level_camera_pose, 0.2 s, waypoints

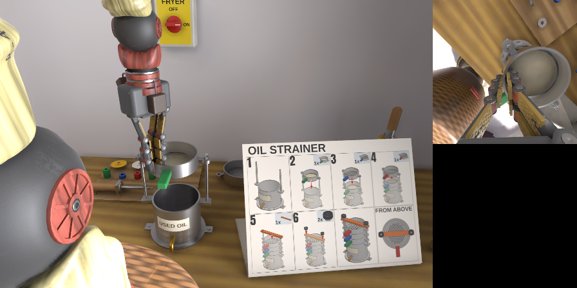R -140 303 522, 0 100 -1, 65 0 76, 7. Camera 1301, 0 44 90, 100 0 0
R465576380500600499565500576007

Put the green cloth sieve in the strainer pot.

R465577380501600500565500576000
